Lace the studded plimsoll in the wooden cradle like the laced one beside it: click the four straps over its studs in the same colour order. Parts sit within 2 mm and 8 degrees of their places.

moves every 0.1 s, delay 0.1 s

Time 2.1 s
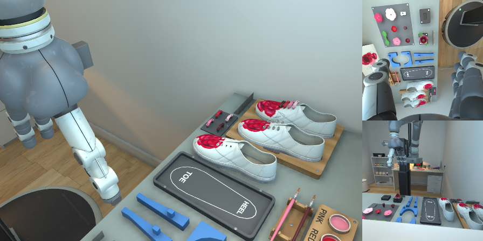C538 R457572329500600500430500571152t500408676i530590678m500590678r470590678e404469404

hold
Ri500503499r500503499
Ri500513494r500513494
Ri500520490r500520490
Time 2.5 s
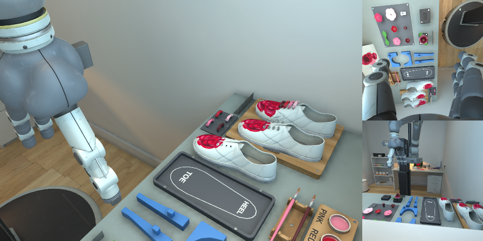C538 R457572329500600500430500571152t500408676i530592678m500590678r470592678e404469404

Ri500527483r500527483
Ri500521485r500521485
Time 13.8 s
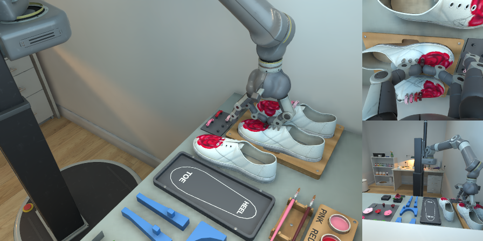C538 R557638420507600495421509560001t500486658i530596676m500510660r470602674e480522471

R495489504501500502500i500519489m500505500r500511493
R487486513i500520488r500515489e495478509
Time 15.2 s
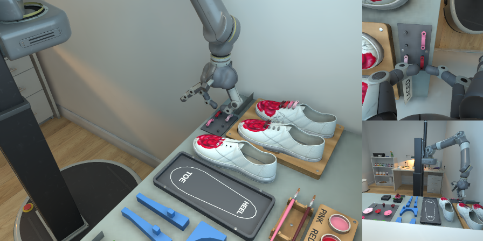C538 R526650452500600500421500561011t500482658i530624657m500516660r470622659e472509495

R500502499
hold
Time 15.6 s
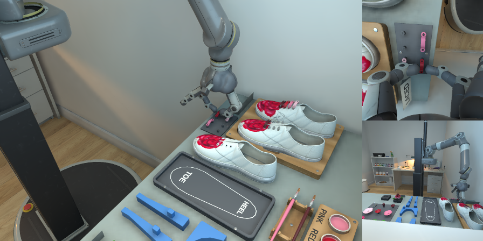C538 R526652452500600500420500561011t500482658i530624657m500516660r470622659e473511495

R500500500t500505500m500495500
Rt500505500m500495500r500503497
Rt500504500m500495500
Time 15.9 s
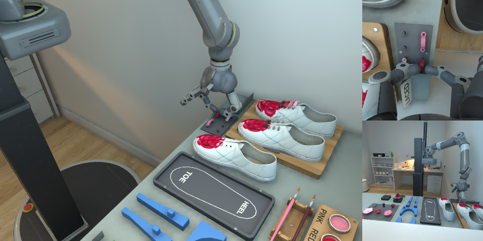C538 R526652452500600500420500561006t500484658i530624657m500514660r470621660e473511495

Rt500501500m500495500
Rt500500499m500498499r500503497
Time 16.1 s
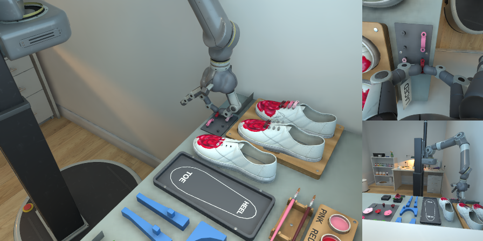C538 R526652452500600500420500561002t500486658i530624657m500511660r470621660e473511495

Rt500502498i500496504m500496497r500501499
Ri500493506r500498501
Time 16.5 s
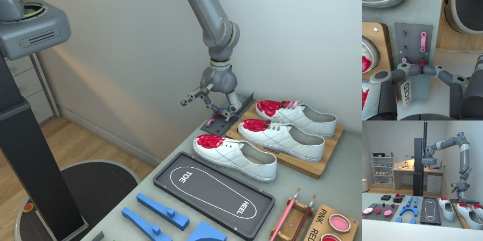C538 R526652452500600500420500561001t500486658i530621660m500510660r470618663e473511495

R500490500499500499500t500505497i500492506r500497502
R501480499i500492506r500498502
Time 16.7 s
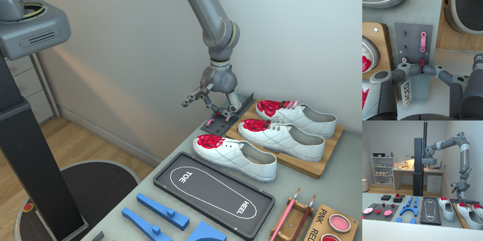C538 R526652452500600500420500561001t500486658i530617664m500510660r470612667e473510495

R503472497499500499500i500492505m500493496r500499501
R510467490499500499500i500492505
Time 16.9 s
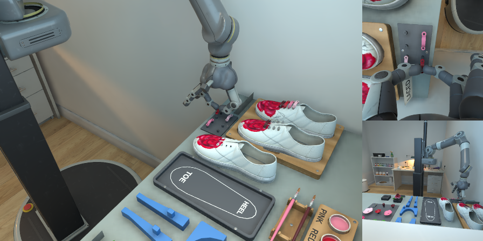C538 R526647452501600499420502561001t500486658i530612668m500510660r470609670e471507496

R517466482499500499500i500494504r500499501
R524471475499501499500i500494503
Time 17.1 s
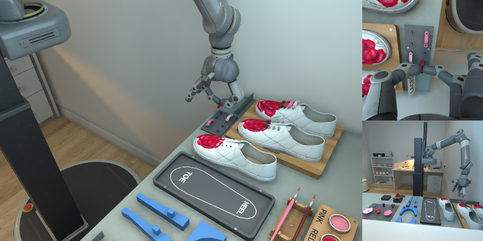C538 R528640450502600498420503561001t500486658i530606671m500510660r470610669e470503496

R528479470499501499500
R531487468499500499500
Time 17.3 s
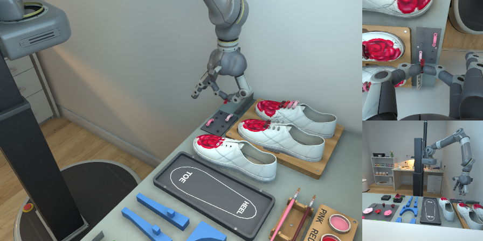C538 R533633445503600497421504561001t500486658i530603673m500510660r470608670e470502493

R533493467i500496502
R533498466499500498500
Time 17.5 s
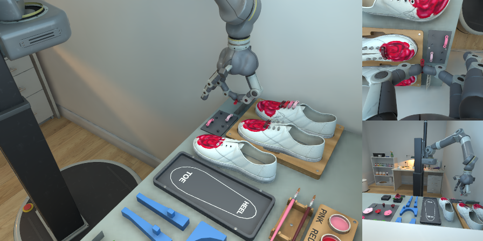C538 R542630436504600497421505561001t500486658i530600674m500510660r470608670e474507486

R532501467i500496502
R529505471499500498500
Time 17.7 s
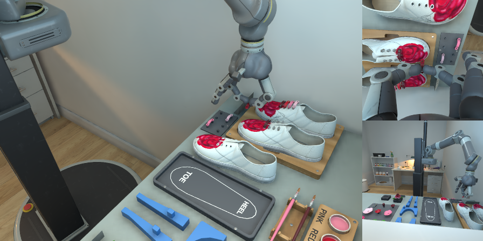C538 R547630430504600496421506561001t500486658i530598675m500510660r470608670e476510483

R525508476499500498500
R518509484499500498500
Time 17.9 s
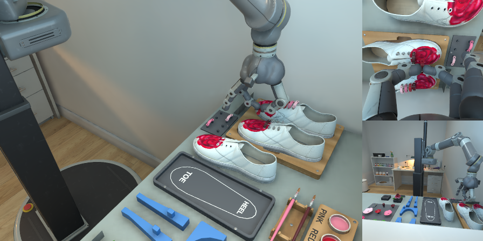C538 R554630423505600495421507561001t500486658i530596676m500510660r470608670e478516476

R511507490
R505504496
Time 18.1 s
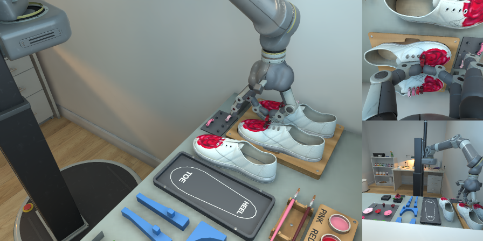C538 R558632419506600495421508561001t500486658i530596676m500510660r470608670e480521472

hold
hold
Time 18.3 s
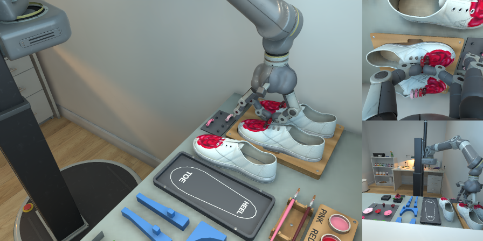C538 R560633418506600495421508561001t500486658i530596676m500510660r470608670e480523471

hold
R501503500t500506497m500491496
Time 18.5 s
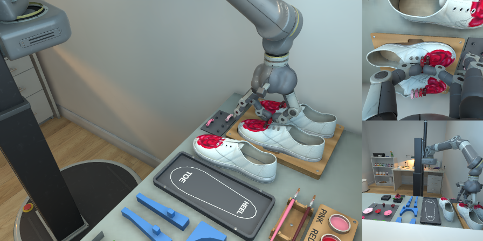C538 R560633418507600495421508561001t500486658i530596676m500510660r470608670e480523471

R501506499t500509495i500502499m500486492r500501499
R500507499t500511493i500501499m500484490
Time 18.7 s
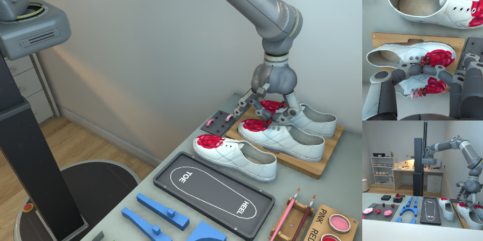C538 R560634418507600495421509561001t500486658i530596676m500510660r470608670e480523471

R500506500i500499500m500483489r500499501
R500506500r500496502
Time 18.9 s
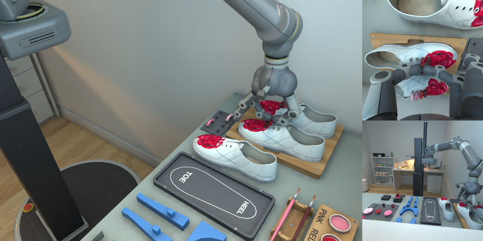C538 R560636418507600495421509561000t500486658i530597675m500510660r470608670e480524470

R500506500
R500506500
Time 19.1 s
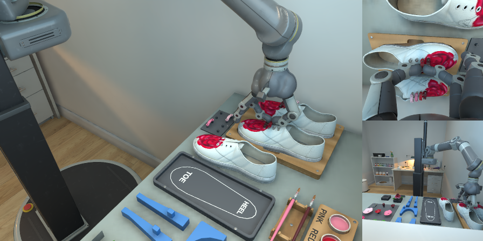C538 R560637418507600495421509561000t500486658i530596676m500510660r470607671e480525470

R500509500r500496502
R500510500i500499501r500495503
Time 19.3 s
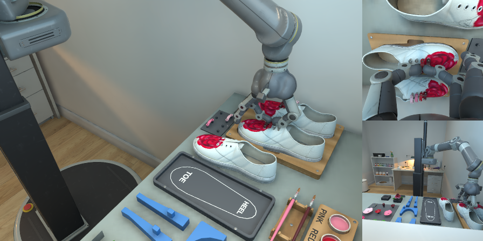C538 R560637418507600494421509561001t500486658i530596676m500510660r470604672e481526470

hold
R499507501
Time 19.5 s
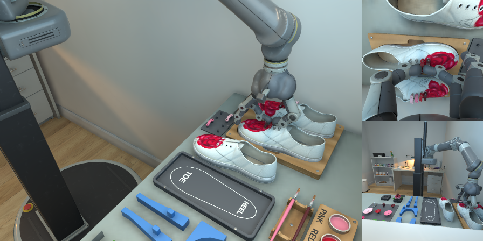C538 R560638418507600494421510561001t500486658i530595676m500510659r470602673e481526470

R499504501
R499502501
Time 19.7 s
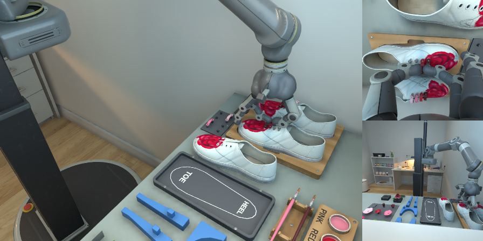C538 R560638418507600494421509561001t500486658i530595677m500510659r470600675e481526470

R499499501
hold
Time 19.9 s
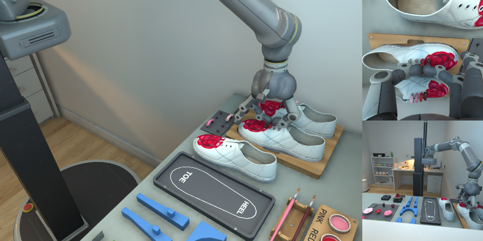C538 R560637418507600494421509561001t500486658i530595677m500510659r470599675e480526470

hold
hold
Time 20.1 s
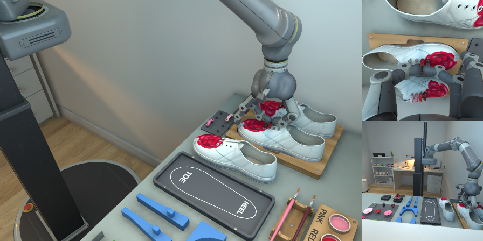C538 R560637418507600495421509561001t500486658i530595677m500510660r470599675e480526470

R500499500t500506497m500491496
R500498500t500500499m500499500
Rt500498500m500502500
R500497500t500497500m500503500
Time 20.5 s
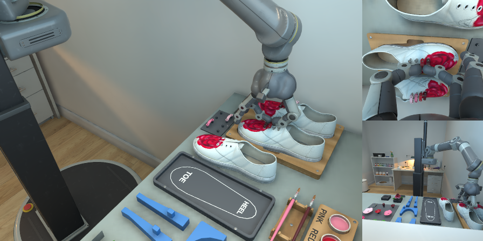C538 R560637418507600495421509561001t500486658i530595677m500510660r470599675e480525470

R499493501t500495500i500502499m500505500r500502499
R496490502501500501500i500516491m500505500r500513492
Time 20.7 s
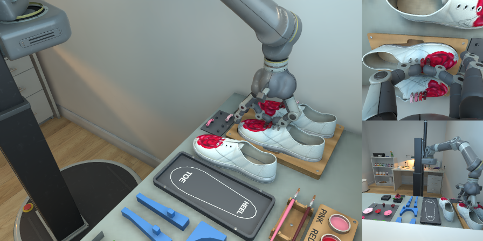C538 R560637418507600495421509561003t500485658i530595677m500511660r470599675e480525470

R488488507i500522487r500519488
R478488513501500502500t500499500i500522486r500518487
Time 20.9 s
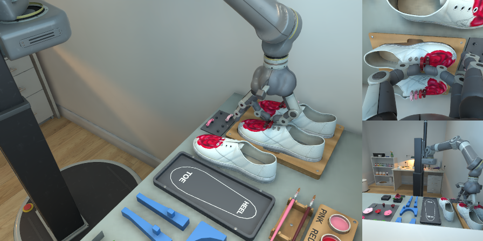C538 R559634419506600495421508561009t500482658i530599674m500514660r470603673e480523471

R468490520i500514489m500501500r500511491e491467520
R462494523501500502500i500508493r500508494e488465522
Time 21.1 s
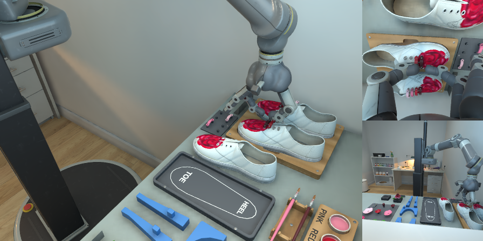C538 R555632421505600496421507561011t500481658i530615665m500516660r470616664e479518474

R458499524i500505496r500505496e487469523
R457504523501500502500e488476521
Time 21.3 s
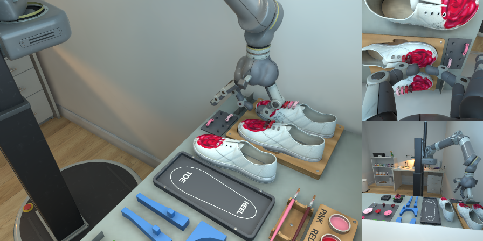C538 R546630426505600497421506561012t500481658i530621660m500516660r470621660e476510479

R458509523502500502500i500501499r500501499
R460513521501500502500
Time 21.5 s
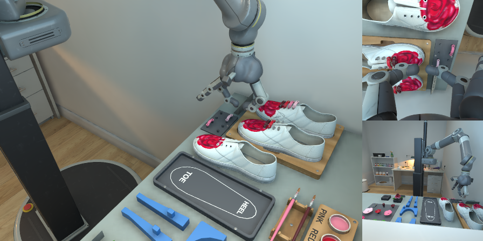C538 R537631431504600497421505561012t500481658i530624657m500516660r470624657e473503484

R463521518501500502500i500501499
R467528516501500503500i500501499r500501499
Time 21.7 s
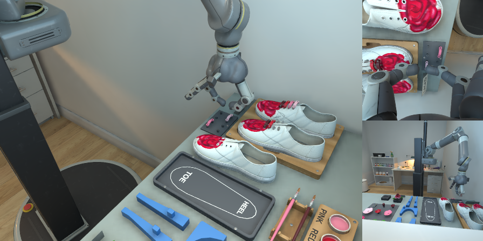C538 R528634436503600498421504561012t500481658i530624658m500516660r470624658e471500487

R478532510501500502500
R489533506501500502500
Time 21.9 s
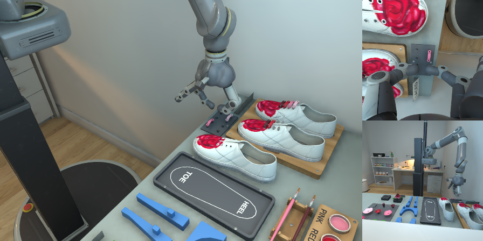C538 R520640439502600499421502561012t500481658i530625657m500516660r470624657e470500489

R496527502501500501500
R499518501
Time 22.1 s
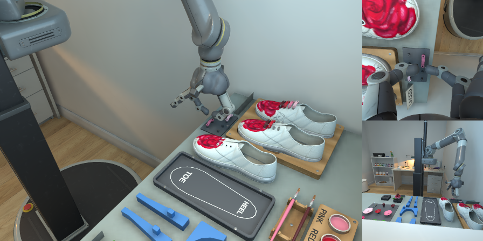C538 R518647441500600499421501561012t500481658i530624657m500516660r470624657e472504489

R499508500
hold
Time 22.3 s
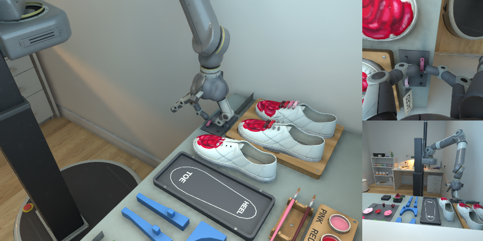C538 R517652441500600500421500561012t500481658i530624657m500516660r470624657e474507488

hold
hold
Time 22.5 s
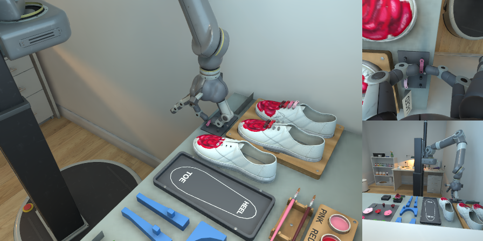C538 R517652441500600500421500561012t500481658i530625657m500516660r470624657e474507488

Rt500505500m500495500
hold
Rt500505500m500495500
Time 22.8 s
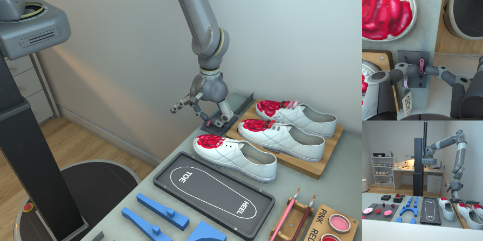C538 R517652441500600500421500561010t500482658i530625657m500515660r470624657e474507488

Rt500504500m500495500
Rt500501500m500495500
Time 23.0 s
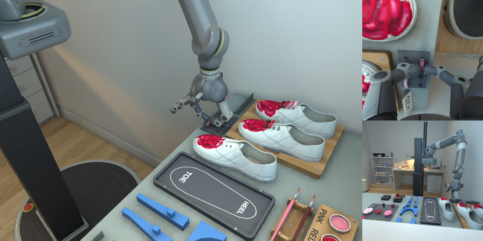C538 R517652441500600500421500561003t500485658i530625657m500512660r470624657e474507488

R500500500t500500498i500499501m500498498r500499501
Rt500502498i500494505m500496497r500494505
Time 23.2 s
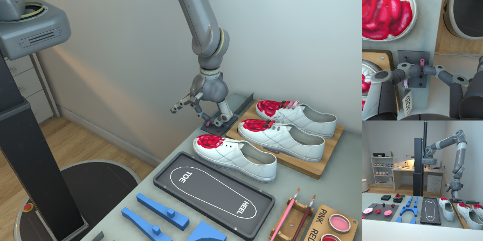C538 R517652441500600500421500561001t500486659i530625657m500510661r470624657e474507488

Rt500502498i500493506m500497497r500493506
R500497500t500504498i500492506m500495498r500492506
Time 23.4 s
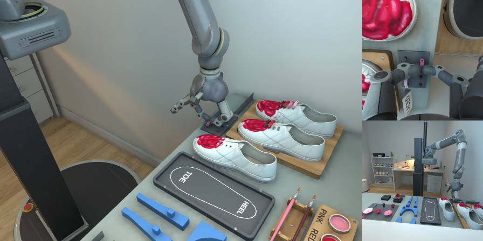C538 R517652441500600500421500561001t500485658i530623658m500510660r470623658e474507488

R500492500t500505498i500492506m500494497r500492506
R501484499499500499500i500492506r500492506
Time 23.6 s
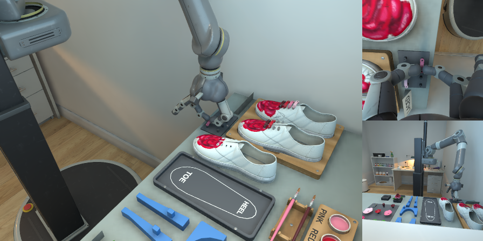C538 R517652441500600500421500561001t500485658i530618663m500510660r470618663e474507488

R502474498i500492505r500492505
R509466495499500499500i500492505r500492505
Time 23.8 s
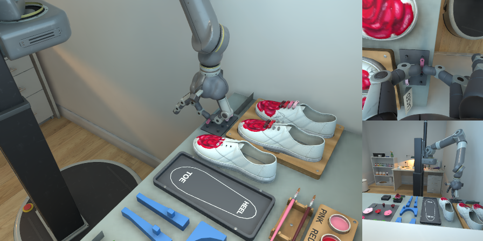C538 R518649441501600499421501561001t500486658i530613666m500510660r470613666e472505488

R520463490499500499500i500492505r500492505
R530468485499500499500i500492505r500492505
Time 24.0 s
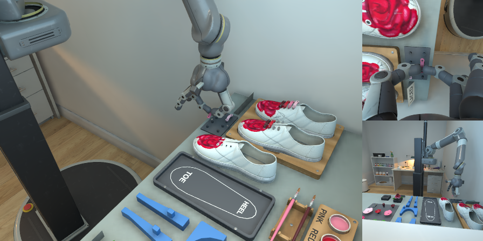C538 R519641440502600499421502561001t500486658i530608669m500510660r470608669e470500490

R537475480499500499500i500492504r500492504e504503489
R540483477499500499500e509512484
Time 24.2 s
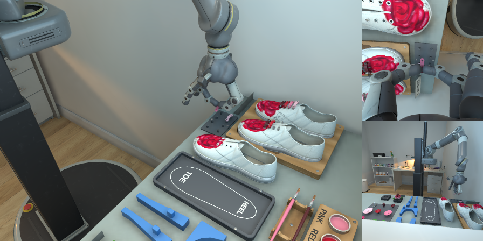C538 R526634437503600498421504561001t500486658i530603672m500510660r470603672e470499489

R542489476499500498500i500495502r500495502e512519482
R543495477499500498500e513525480
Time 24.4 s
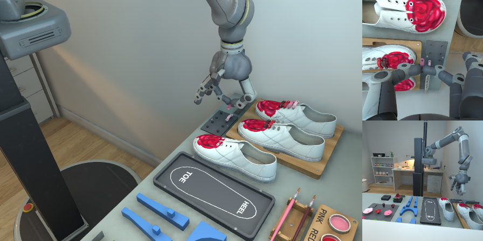C538 R535629432504600497421505561001t500486658i530598675m500510660r470598675e472501486

R544499476498500498500e514529476
R541503477
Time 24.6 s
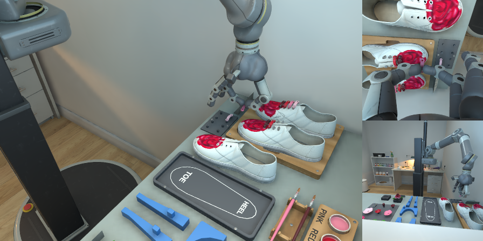C538 R544628427504600497421506561001t500486658i530596675m500510660r470596675e475507481

R536507479499500498500
R528509483
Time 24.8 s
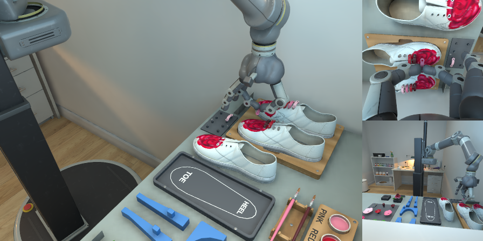C538 R554628422505600495421507561001t500486658i530596676m500510660r470596676e478514475

R519509488
R510507494500500498500
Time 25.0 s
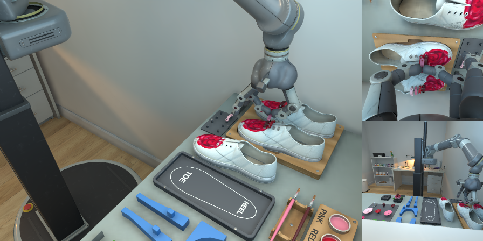C538 R560630418505600495421507561001t500486658i530596676m500510660r470596676e480521470

R504503498
hold
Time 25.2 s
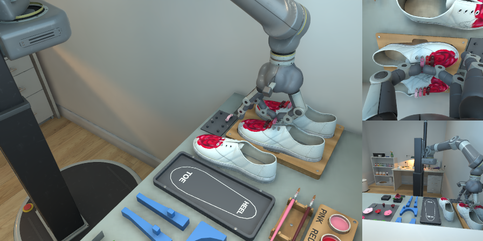C538 R562632416506600495421508561001t500486658i530596676m500510660r470596676e480525467

hold
hold
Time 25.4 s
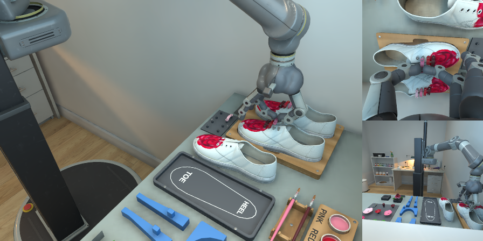C538 R563632416507600495421508561001t500486658i530596676m500510660r470596676e480525467

R500503501t500507496i500502499m500489494r500502499
R501506501t500510493m500484490
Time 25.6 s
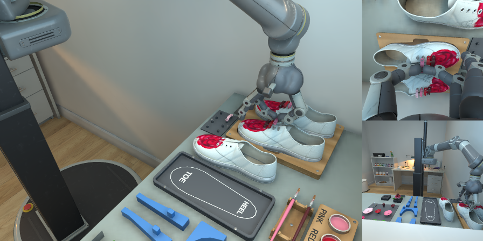C538 R563632416507600495421509561001t500486658i530596676m500510660r470596676e480525467

R500508501t500511493i500501500r500501500
R500507500i500499501m500483490r500499501
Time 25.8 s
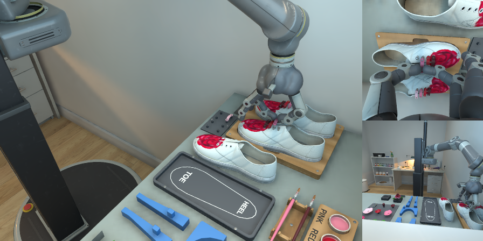C538 R563633416507600495421509561001t500486658i530597675m500510660r470597675e481526467

R500506500i500498501r500498501
R500506500i500498501r500498501
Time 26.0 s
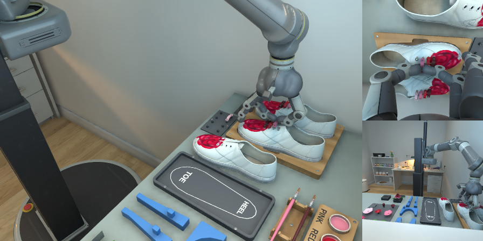C538 R563635416507600495421509561001t500486658i530597675m500510660r470597675e481527467

R500507500
R499510501
